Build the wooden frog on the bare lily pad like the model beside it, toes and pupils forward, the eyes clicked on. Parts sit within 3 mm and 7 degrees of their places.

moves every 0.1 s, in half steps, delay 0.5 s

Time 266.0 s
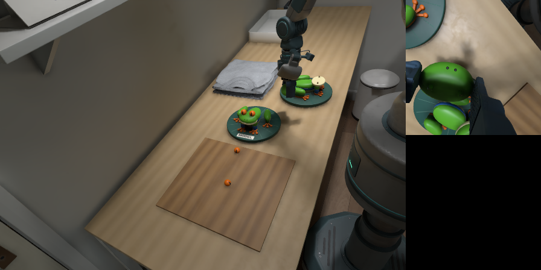C541 R558650460498599486491486401072e590507428

R583518566502520498500
R575520559502518498500
R556520543502514498500
R535520526502510498500
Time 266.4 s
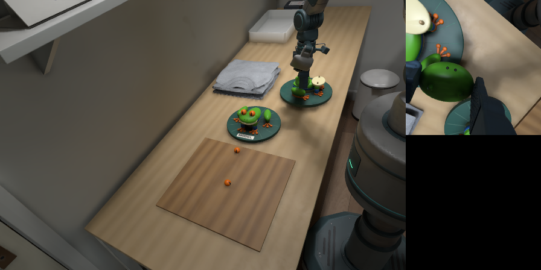C541 R576654478496599487474486404072e598510438

R517512513
R506504504502502500500
hold
R502498498
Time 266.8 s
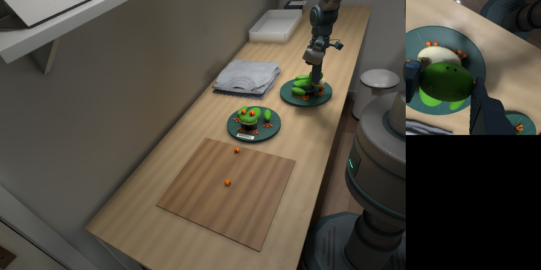C541 R593658491494599488461486409072e608514447

hold
hold
hold
hold
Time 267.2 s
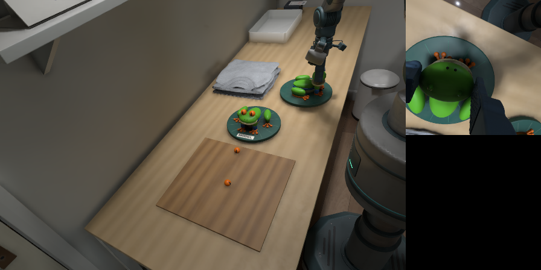C541 R596660494495599488458487410072e610517451

R500496496
R500496494
hold
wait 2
R502500498
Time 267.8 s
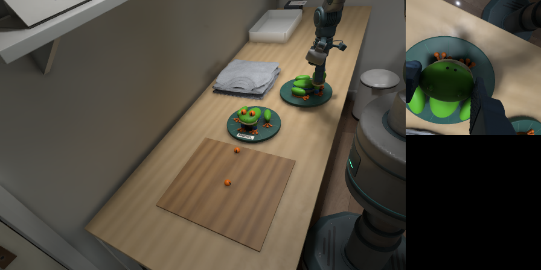C541 R596660494494599489458487410072e610517451

R500504498
R500508498
R500508498
R502508498
R502508498
R502510496
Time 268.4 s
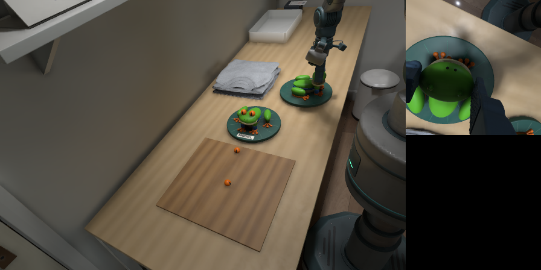C541 R596660493494599489458487410072e610517451

R502510496
R502506498
R502502498
hold
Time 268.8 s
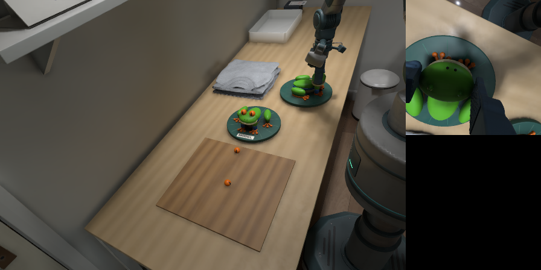C541 R596663494494599489458487410072e610518452

hold
R502498498500500500500
hold
hold
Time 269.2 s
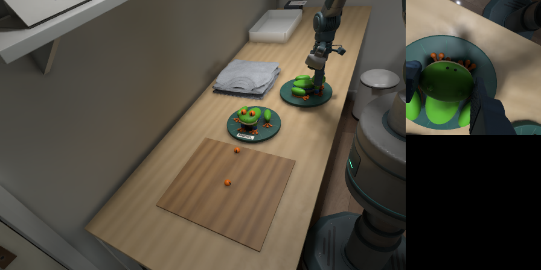C541 R596665493494599489458488410072e609520453

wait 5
R502498498500500500510
R502498498500500500505
hold
hold
hold
hold
R500496496
R500492496500500502500
